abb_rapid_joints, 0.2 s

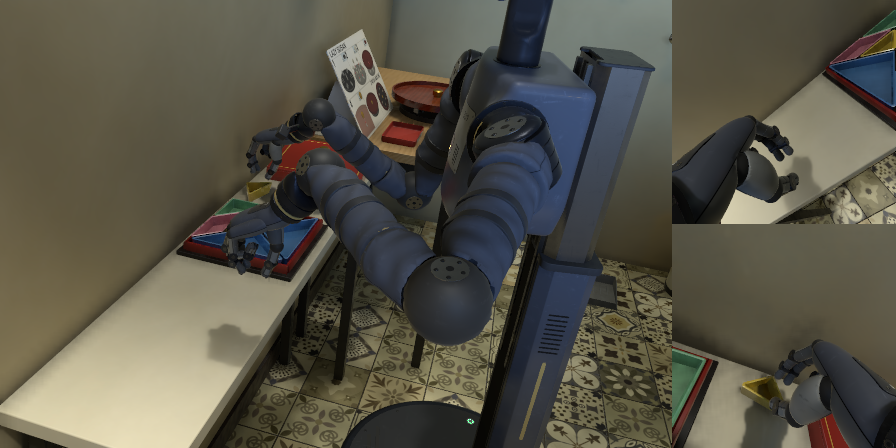R joints 12 16 -6 121 -9 -92 33, 527 -302 71, 16 -9 -98, 87 -46 18, 23, tips 15 28 124, 24 66 125, 6 66 126, -10 41 66, -21 39 60. L joints 59 70 -65 135 52 -69 52, 446 225 128, 0 0 -100, -97 25 0, 23, tips 15 -28 125, 24 -66 125, 6 -66 125, -9 -40 66, -21 -39 60. Torso joints 664. Base. Camera 297 1106 679, 2 -89 -46, -99 -8 9
T_ROB_R: MoveAbsJ [12.2,16.4,-5.5,121.1,-8.8,-91.8,32.9], vmax, fine, tool0;
T_ROB_R: g_MoveTo 23.2;
T_ROB_R: Set_thumb [14.7,27.7,124.4];
T_ROB_R: Set_index [24.0,65.8,125.4];
T_ROB_R: Set_middle [6.1,66.0,125.8];
T_ROB_R: Set_ring [-9.6,40.6,66.0];
T_ROB_R: Set_little [-21.2,39.4,59.6];
T_ROB_L: MoveAbsJ [59.1,70.1,-65.0,134.6,51.6,-69.4,51.5], vmax, fine, tool0;
T_ROB_L: g_MoveTo 23.1;
T_ROB_L: Set_thumb [15.2,-27.9,124.7];
T_ROB_L: Set_index [24.0,-66.0,125.4];
T_ROB_L: Set_middle [6.2,-66.1,125.1];
T_ROB_L: Set_ring [-9.5,-40.0,65.8];
T_ROB_L: Set_little [-21.0,-38.9,59.5];
Set_torso [663.9];
Set_base [0.0,0.0,0.0];

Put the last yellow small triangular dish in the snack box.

T_ROB_R: MoveAbsJ [10.8,16.4,-5.7,120.2,-9.3,-89.5,33.4], vmax, fine, tool0;
T_ROB_R: g_MoveTo 18.4;
T_ROB_R: Set_thumb [14.7,31.7,124.4];
T_ROB_R: Set_index [24.0,61.8,125.4];
T_ROB_R: Set_middle [6.1,61.0,125.8];
T_ROB_R: Set_ring [-9.7,40.6,66.4];
T_ROB_R: Set_little [-20.8,39.4,59.7];
T_ROB_L: Set_thumb [15.2,-28.0,124.7];
T_ROB_L: Set_ring [-9.5,-39.9,65.5];
T_ROB_L: Set_little [-20.8,-38.9,59.5];
